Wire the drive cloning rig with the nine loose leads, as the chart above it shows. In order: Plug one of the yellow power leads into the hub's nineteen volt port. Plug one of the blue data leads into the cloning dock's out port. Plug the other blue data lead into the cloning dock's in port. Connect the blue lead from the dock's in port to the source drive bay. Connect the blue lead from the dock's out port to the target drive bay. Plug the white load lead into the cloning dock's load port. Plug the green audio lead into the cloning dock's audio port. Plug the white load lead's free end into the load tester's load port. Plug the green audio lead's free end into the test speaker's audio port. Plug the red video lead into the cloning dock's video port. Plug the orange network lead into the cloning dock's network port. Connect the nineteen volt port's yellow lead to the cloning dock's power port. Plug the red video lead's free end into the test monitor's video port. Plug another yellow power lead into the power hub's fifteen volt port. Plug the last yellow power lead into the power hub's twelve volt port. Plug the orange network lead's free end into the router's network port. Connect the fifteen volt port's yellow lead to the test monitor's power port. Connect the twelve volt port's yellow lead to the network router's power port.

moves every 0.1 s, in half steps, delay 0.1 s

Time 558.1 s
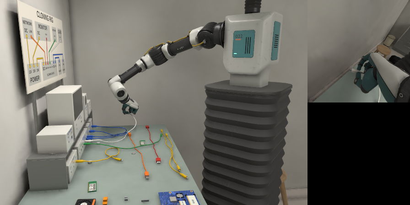C512 R464596613479591536587500550000t518537606i521555608m507545563r490542556l478541551e510506601

R546510520500536500500
R559522521499534502500
R565538521495528507500
R559548519493522510500
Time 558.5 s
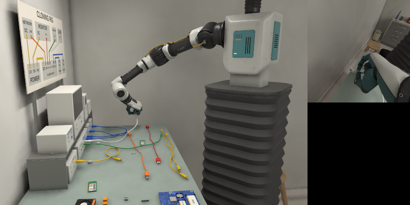C512 R473598617488591540596500527000t518537606i521555608m507545563r490542556l478541551e512506603

R534558508491512516500
R503558497489502519500
R489548491492496518500
R488534493494496513500
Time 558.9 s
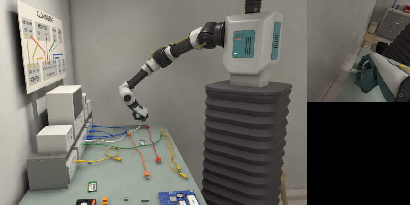C512 R479610619483592536598511518000t518537606i521555608m507545563r490542556l478541551e516510606

R492522494
R496516494t501508496i499491495r500501500
R500508496t500503499i499497499r500501500
Rt500499500i500501500r500499500
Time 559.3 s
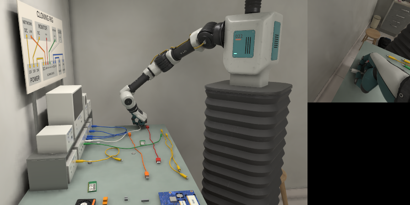C512 R477616619478591534597517519000t517536606i521555608m507545563r490542556l478541551e518516605

R501496498t500497500i502503500r500499500
Rt500495500i501505500
Rt500489499i500513499m500499505r500500503l500499501
Rt500492500i498510500m500498507r500499504l501498505
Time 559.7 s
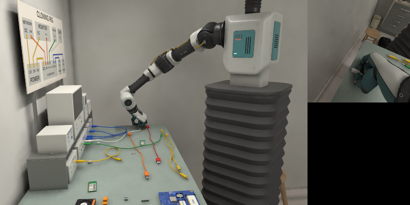C512 R477617618478591534597517519003t517533606i521558608m507545563r490542556l478541551e519517604

Rt500496500i498506500m500498507r500499507l500499504
Rt500501500i498501500m500500506l500499503
Rt500501500i498500500m499501504r500499504l500500502
Rm499501503r500500502
